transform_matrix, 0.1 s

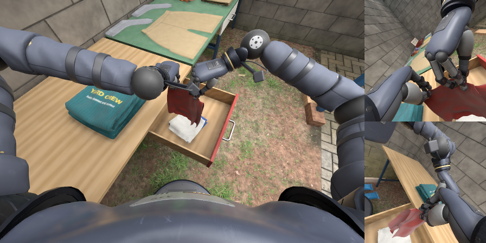R 449 -48 998, -6 29 -95, -18 94 30, 0, tips 14 36 125, 24 49 125, 6 52 126, -10 42 56, -22 42 51. L 499 28 998, 30 -7 -95, -93 22 -30, 0, tips 15 -36 125, 24 -50 126, 6 -50 126, -10 -42 56, -22 -42 51. Base. Head 0 60. Camera 117 0 1381, 50 0 -87, 0 -100 0
right matrix: -0.982 -0.180 -0.062 0.449 -0.191 0.937 0.292 -0.048 0.005 0.298 -0.954 0.998; gripper: 0.000; thumb: 0.014 0.036 0.125; index: 0.024 0.049 0.125; middle: 0.006 0.052 0.126; ring: -0.010 0.042 0.056; little: -0.022 0.042 0.051
left matrix: -0.226 -0.928 0.296 0.499 -0.974 0.215 -0.067 0.028 -0.001 -0.304 -0.953 0.998; gripper: 0.000; thumb: 0.015 -0.036 0.125; index: 0.024 -0.050 0.126; middle: 0.006 -0.050 0.126; ring: -0.010 -0.042 0.056; little: -0.022 -0.042 0.051
base: 0.000 0.000 0.000
head: -0.001 1.047

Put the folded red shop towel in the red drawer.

right matrix: -0.983 -0.175 -0.053 0.438 -0.183 0.938 0.293 -0.039 -0.002 0.298 -0.954 0.969; thumb: 0.020 0.072 0.108; index: 0.018 0.032 0.118; middle: 0.005 0.036 0.116; little: -0.022 0.041 0.051
left matrix: -0.234 -0.929 0.287 0.489 -0.972 0.223 -0.070 0.037 0.001 -0.295 -0.955 0.969; thumb: 0.019 -0.071 0.108; index: 0.019 -0.033 0.118; middle: 0.004 -0.034 0.115; ring: -0.011 -0.043 0.056; little: -0.021 -0.041 0.051
